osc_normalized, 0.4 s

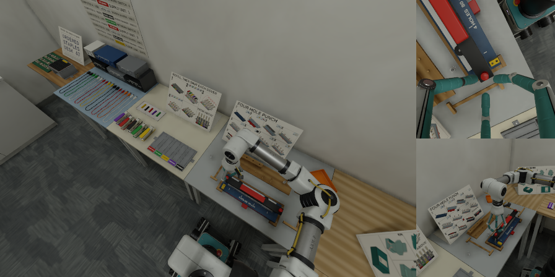R 420 121 160, 0 0 -100, -49 87 0, 31, tips 0 -22 200, 19 11 200, -19 11 200. Base. Camera 92 34 1045, 45 29 -85, 54 -84 0

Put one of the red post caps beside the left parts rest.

[0.006, -0.007, -0.209, 0.000, 0.000, 0.000, 0.64, 0.000, 0.000, 0.000, 0.000, 0.000, 0.000, 0.000, 0.000, 0.000, 0.000, 0.000, 0.000]
